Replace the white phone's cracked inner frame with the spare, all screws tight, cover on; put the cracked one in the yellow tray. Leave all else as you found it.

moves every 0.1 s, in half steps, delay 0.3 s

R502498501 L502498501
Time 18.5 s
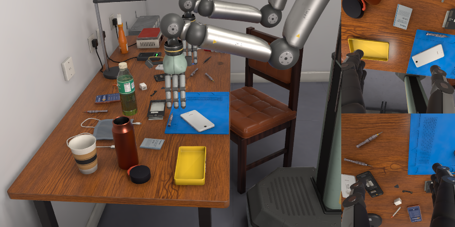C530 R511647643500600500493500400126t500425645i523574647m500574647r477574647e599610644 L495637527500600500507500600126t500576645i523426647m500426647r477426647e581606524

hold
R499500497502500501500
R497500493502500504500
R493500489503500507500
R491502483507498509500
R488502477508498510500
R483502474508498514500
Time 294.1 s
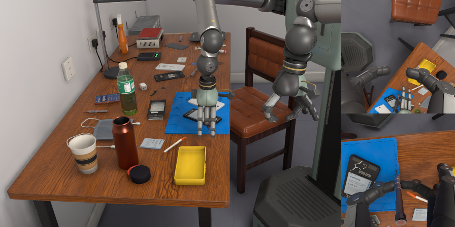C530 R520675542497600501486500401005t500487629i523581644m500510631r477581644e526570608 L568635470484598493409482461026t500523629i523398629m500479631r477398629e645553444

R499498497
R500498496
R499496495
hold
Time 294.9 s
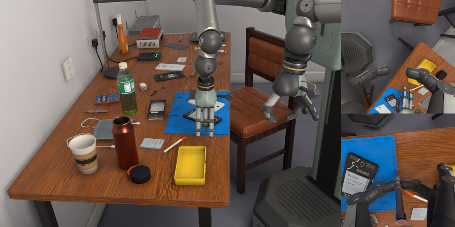C530 R519675540497600501486500401005t500487629i523581644m500510631r477581644e527571606 L568635470484598493409483461026t500523629i523398629m500479631r477398629e645553444

R498492520
hold
hold
hold
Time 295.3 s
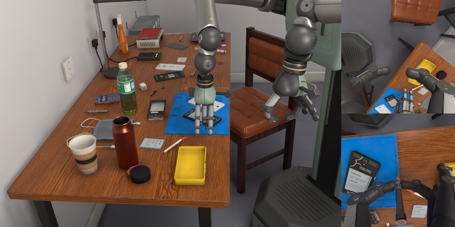C530 R518672542497600500486500401005t500487629i523581644m500510631r477581644e526569610 L568635470484598493409482461026t500523629i523398629m500479631r477398629e645553444

hold
R501498503
R500498504500502500500
R485494526500524500500
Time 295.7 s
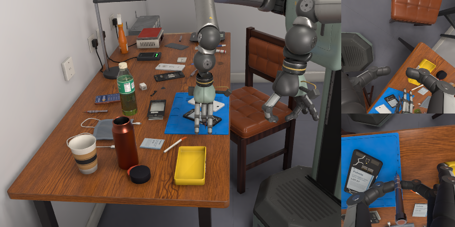C530 R518672543497600501486500401005t500487629i523581644m500510631r477581644e526569610 L568635470484598493409483461026t500523629i523398629m500479631r477398629e645553444

R466488554498552499500
R457484572498566499500e487502565
R455484576500568500500e491500562
R459490569500568500500e493506554
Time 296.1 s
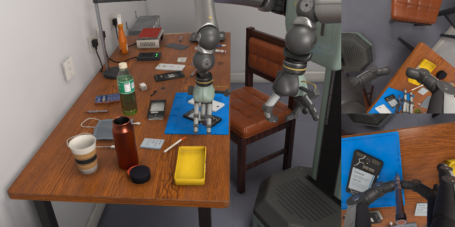C530 R515671548497600501468500405005t500487629i523581644m500510631r477581644e525570615 L568635470484598493409483461026t500523629i523398629m500479631r477398629e645553444

R462500564500568500500e494514550
R463504562500570500500e496516546
R464504560502570501500
R471508553502570501500
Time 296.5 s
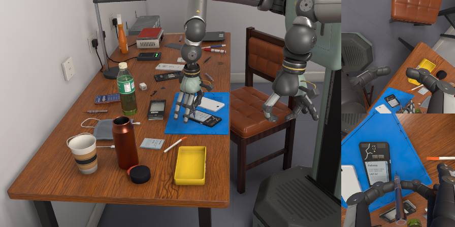C530 R507669562498600501429500429005t500487629i523581644m500510631r477581644e523571629 L568635470484598493409482461026t500523629i523398629m500479631r477398629e645553444

R481510535500566500500
R492508521500546500500
R499502506
hold
